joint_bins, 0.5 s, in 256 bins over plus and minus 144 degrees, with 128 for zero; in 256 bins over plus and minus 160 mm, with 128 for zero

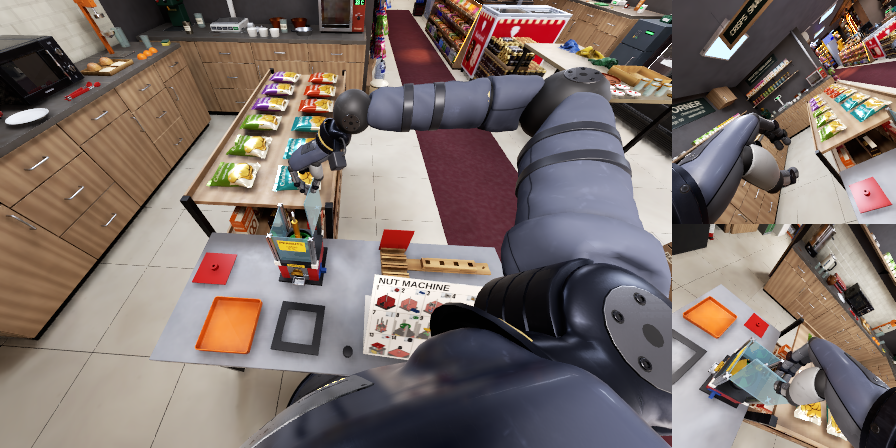R joints 105 54 -108 111 93 -47 -3, 523 -162 430, 6 -7 -100, 55 84 -3, 0, tips 15 39 124, 23 54 125, 6 52 126, -10 42 57, -22 42 52. L joints -45 70 64 126 98 -41 -9, 459 371 561, 52 -25 -82, -74 35 -57, 35, tips 15 -22 124, 24 -71 125, 7 -71 125, -10 -40 66, -22 -39 59. Torso joints 880. Base. Head -27 52. Camera 117 -33 824, 55 -28 -79, -45 -89 0

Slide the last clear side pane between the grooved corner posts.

126 130 129 129 128 131 122 0 128 128 128 128 128 128 128 128 128 128 128 128 128 128 128 128 128 128 128 128 128 128 91 128 128 128 128 128 128 128 128 128 128 128 128 128 128 128 128 128 128 128 128 128
